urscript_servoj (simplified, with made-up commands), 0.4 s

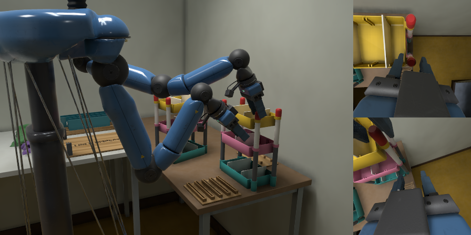R joints 10 11 139 0 -106 0, 528 -296 269, 69 -12 -72, -17 -99 0, 46. L joints -45 69 49 -14 -97 30, 631 -260 331, 41 -7 -91, -19 -98 -1, 46. Torso joints 637. Base. Camera -144 -1189 636, 40 88 -27, 91 -42 -1
right: servoj([0.1802, 0.1996, 2.4191, 0.0078, -1.8461, -0.0022])
right: rq_move(131)
left: servoj([-0.7841, 1.1969, 0.8489, -0.2399, -1.6861, 0.5192])
left: rq_move(131)
set_torso([0.637])
set_base([0.000, 0.000, 0.0000])

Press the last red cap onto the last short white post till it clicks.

left: servoj([-0.8002, 1.1628, 0.9802, -0.3009, -1.6930, 0.5012])
set_base([0.000, 0.000, 0.0003])
